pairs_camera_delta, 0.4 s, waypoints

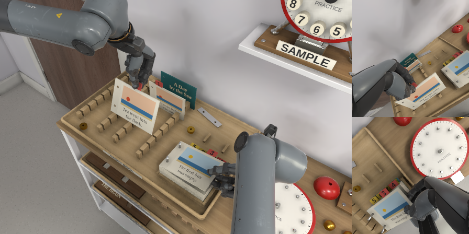R 102 155 709, -81 2 59, 42 72 55, 14, tips 17 32 123, 25 62 125, 6 62 124, -13 41 63. L -99 -88 701, -18 80 57, -56 39 -73, 0, tips 16 -40 122, 24 -53 124, 6 -53 124, -13 -42 57. Base. Camera 727, 2 -66 -75

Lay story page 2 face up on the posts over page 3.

R: position x=+15 y=+3 z=-10 rotation rx=-0.5 ry=+3.8 rz=-4.1 grip=+4 thumb thumb_x=+0 thumb_y=-2 thumb_z=+0 index index_x=+0 index_y=+3 index_z=+0 middle middle_x=+0 middle_y=+2 middle_z=+0 ring ring_x=+0 ring_y=-1 ring_z=+3 | L: position x=+78 y=+12 z=-2 rotation rx=-8.2 ry=-4.9 rz=+3.6 thumb thumb_x=+4 thumb_y=-28 thumb_z=-14 index index_x=-1 index_y=+16 index_z=-8 middle middle_x=+0 middle_y=+14 middle_z=-8 ring ring_x=+0 ring_y=+1 ring_z=+0 | base forward=+0 left=+0 turn_left=+0.0
